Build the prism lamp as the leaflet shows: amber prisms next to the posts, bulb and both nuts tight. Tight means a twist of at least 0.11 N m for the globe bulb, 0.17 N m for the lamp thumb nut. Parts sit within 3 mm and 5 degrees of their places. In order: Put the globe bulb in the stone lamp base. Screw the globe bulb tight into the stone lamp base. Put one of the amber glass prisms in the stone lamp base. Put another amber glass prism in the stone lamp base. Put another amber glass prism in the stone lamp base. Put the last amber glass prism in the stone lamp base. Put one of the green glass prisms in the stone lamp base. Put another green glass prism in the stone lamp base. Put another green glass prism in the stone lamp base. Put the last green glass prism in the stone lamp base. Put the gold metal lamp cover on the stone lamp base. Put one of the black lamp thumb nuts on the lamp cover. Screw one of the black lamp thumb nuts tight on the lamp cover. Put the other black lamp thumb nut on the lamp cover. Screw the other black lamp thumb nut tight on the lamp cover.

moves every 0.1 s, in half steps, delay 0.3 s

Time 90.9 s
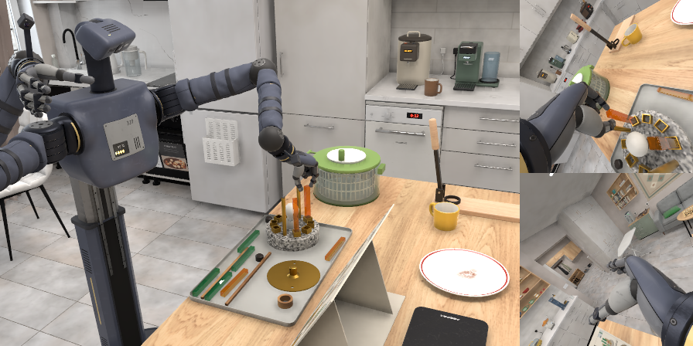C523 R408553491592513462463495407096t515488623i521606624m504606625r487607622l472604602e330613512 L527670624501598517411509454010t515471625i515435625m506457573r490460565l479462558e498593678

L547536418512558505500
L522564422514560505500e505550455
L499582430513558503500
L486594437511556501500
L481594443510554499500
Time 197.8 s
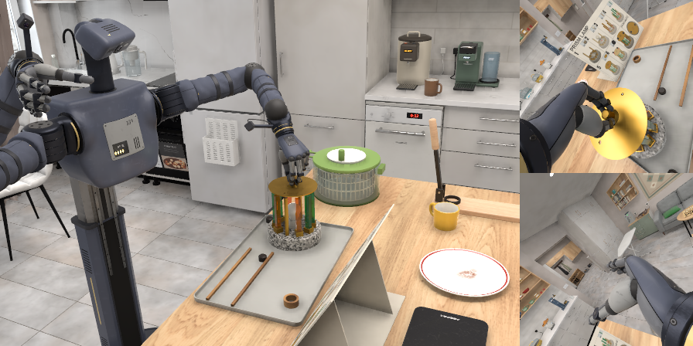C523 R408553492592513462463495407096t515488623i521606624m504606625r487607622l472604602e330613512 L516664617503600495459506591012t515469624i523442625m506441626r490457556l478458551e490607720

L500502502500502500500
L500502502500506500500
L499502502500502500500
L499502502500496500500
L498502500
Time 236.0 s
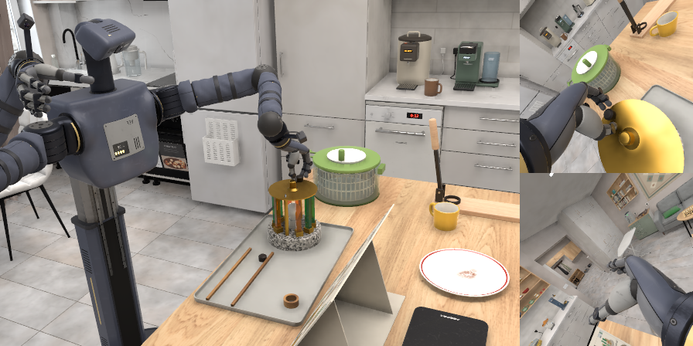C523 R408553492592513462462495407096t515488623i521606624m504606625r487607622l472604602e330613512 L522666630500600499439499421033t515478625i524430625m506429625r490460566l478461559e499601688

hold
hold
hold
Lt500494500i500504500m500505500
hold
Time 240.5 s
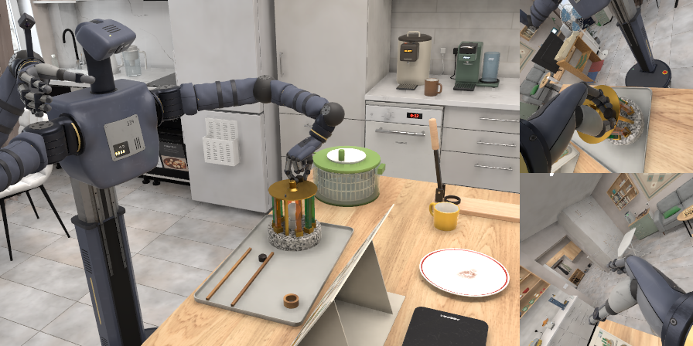C523 R408553492592513462463495407096t515488623i521606624m504606625r487607622l472604602e330613512 L523668630500600499596501526018t516470624i523436625m506438625r489457556l478458551e499612694

L499490502502426500500t500503500i500496500m500496500
L497496503500408500500t500503500i500495500m500494500r500500501e473498587
L499498502500398500500t500504499m500494500r500500503l500501501
L499498502500396500500t499503500r500501504l501502505
L499500502500402500500t499502500r500502507l501501504
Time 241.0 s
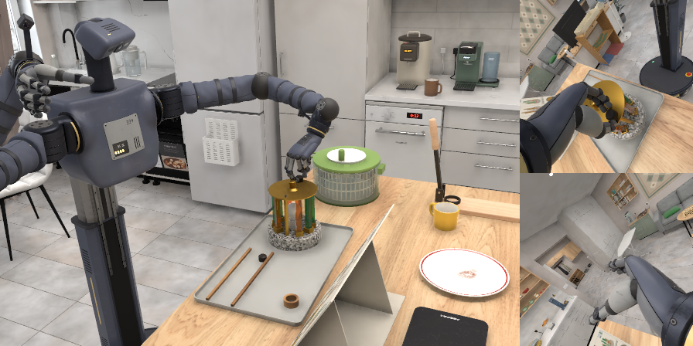C523 R408553491592513462463495407096t515488623i521606624m504606625r487607622l472604602e330612512 L523666630500600500577500564025t516474625i524433625m506435625r489457556l478458551e498611702

L498500500498408500500m500499500l501501506
L498500500498414499500r500500503
L500500500500420498500r500500502l501501504
L500500500500422500500r500500502l500500502e486494518
L500500500498422500500r500501502
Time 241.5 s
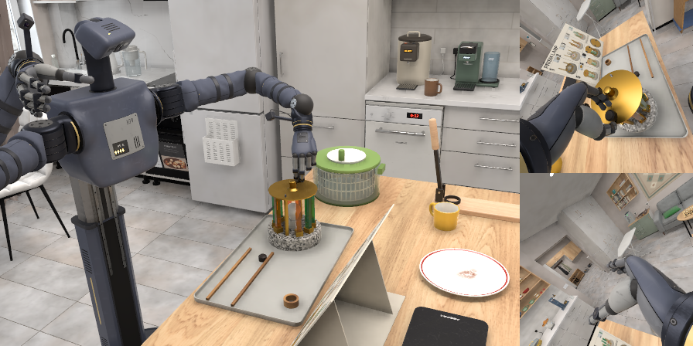C523 R408553492592513462463495407096t515488623i521606624m504606625r487607622l472604602e329612512 L522666630500600500498500600033t515477625i523430625m506429625r490459563l478460556e489611722

L500500498498424500500l500500501
L500500500500420500500
L500500500500412500500
L500500500500404500500
L501500498500398500500
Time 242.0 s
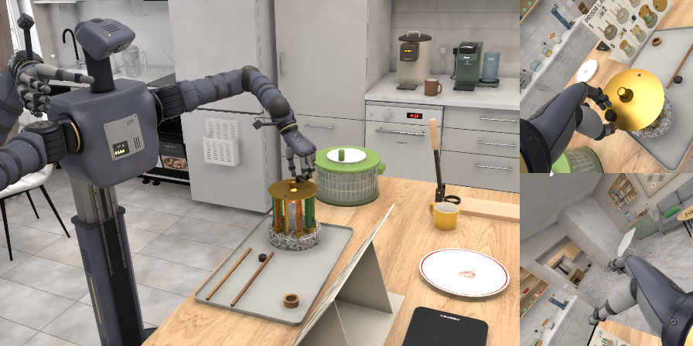C523 R408553492592513462463495407096t515488623i521606624m504606625r487607622l472604602e330613512 L522666630500600500433500574033t515477625i523430625m506429625r490459566l478461560e486610727

L501500498500396500500
L501502498502396501500e540478403
L500502500502396501500
L500498500502396501500e526488400
L498500500502396501500e518480409
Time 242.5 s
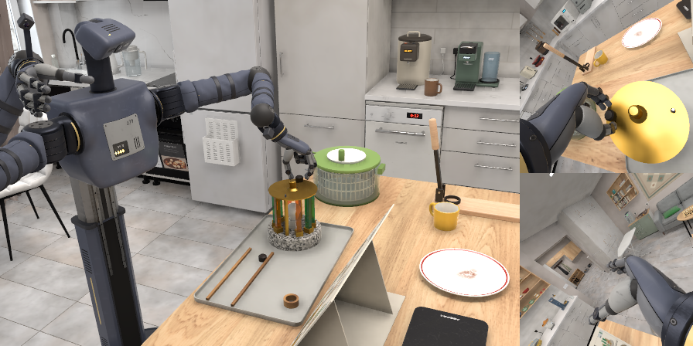C523 R408553492592513462462495407096t515488623i521606624m504606625r487607622l472604602e330613512 L522666630500600498400500494033t515477625i523430625m506429625r490460566l478461560e494608713

L498504500503396503500e509458405
L498504500502400501500e501452415
L500504500502418501500e498466435
L500506500500442502500e497480457
L499504502500470500500
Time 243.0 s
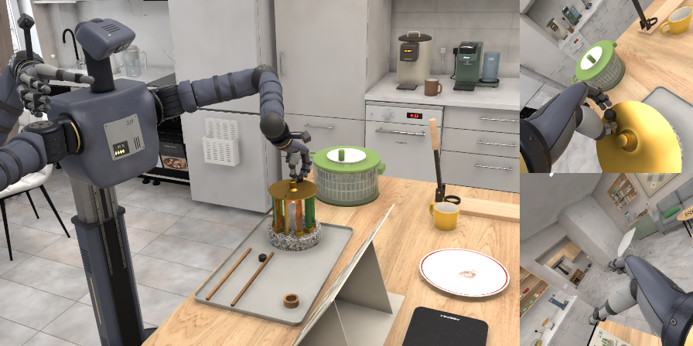C523 R408553492592513462462495407096t515488623i521606624m504606625r487607622l472604602e330613512 L522667630500600499447500415033t515477625i523430625m506429625r490460566l478461560e499602688

hold
hold
L500500500
Lt500494500i500504500m500505500
hold
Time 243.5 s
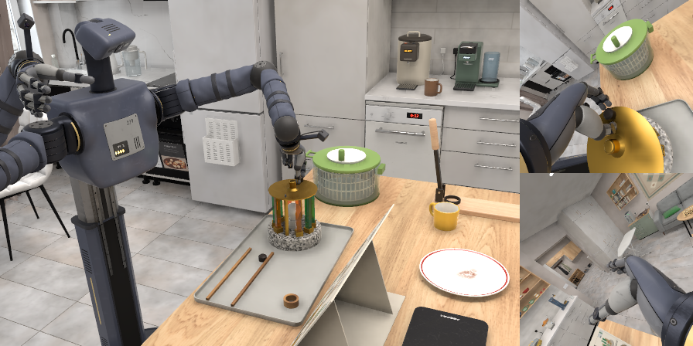C523 R408553492592513462463495407096t515488623i521606624m504606625r487607622l472604602e330613512 L522667630501600500480500402033t515477625i523430625m506429625r490460566l478461560e499597679

Lm500505500
L500500500t500495500i500504500m500505500
Lt500496500m500505500
Lt500496500i500504501m500505500
Lt500498499i500499500m500501499
Lt500493498i500502499m500503498r500500499l501500499
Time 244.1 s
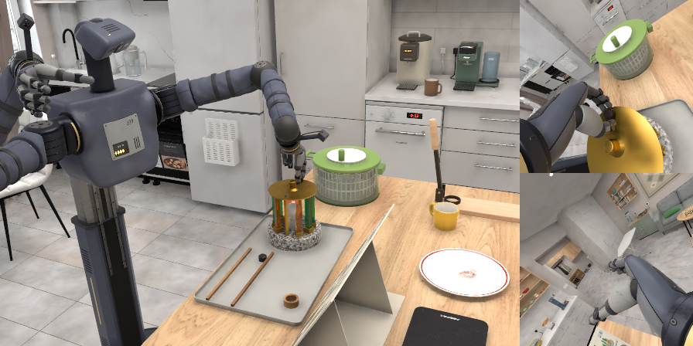C523 R408553492592513462463495407096t515488623i521606624m504606625r487607622l472604602e330613512 L522667630501600500480500402022t515471625i523434625m506435625r490460566l478461560e499597678

Lt500490497i499503498m500504497r500500497l501500497
Lt500491498m500505498
L500500500500506500500r500500497
L500498500500528500500r500500497l501499497
L500498500500554500500
L500500500500578500500r500500497e494484543
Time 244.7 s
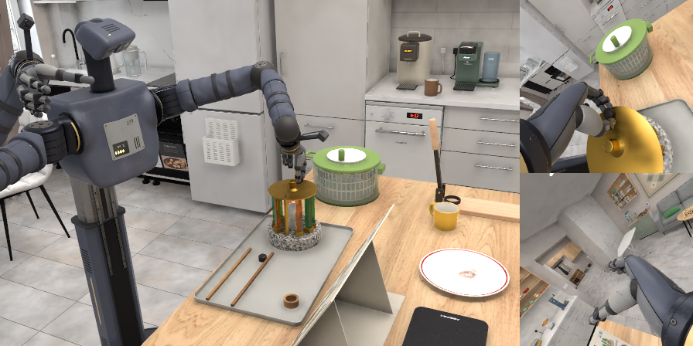C523 R408553491592513462463495407096t515488623i521606624m504606625r487607622l472604602e330613512 L522668630501600500480500402018t515469624i523436625m507436625r490460564l479461557e499597678

L500500500500594500500r500499497l500500498
L500498500500602500500
L500500500500604500500r500499497l500500498
L500500500500604500500
L500498500500602500500
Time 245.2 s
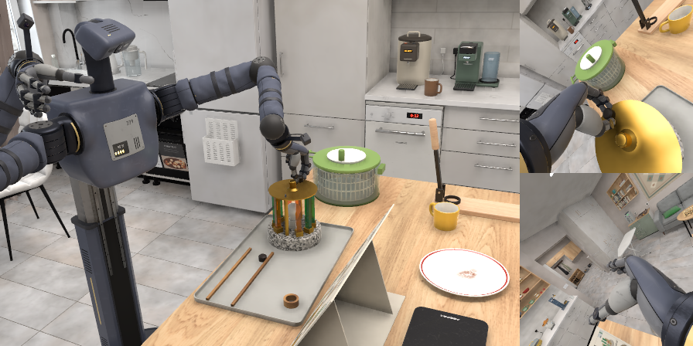C523 R408553491592513462463495407096t515488623i521606624m504606625r487607622l472604602e330613512 L522668630500600500432500427018t515469624i523435625m507436625r490459560l479460554e498595687

L502498500500602500500r500499499l500499499
L502498500500602500500
L500498498498598499500
L500498498498592499500
L500498498498584500500
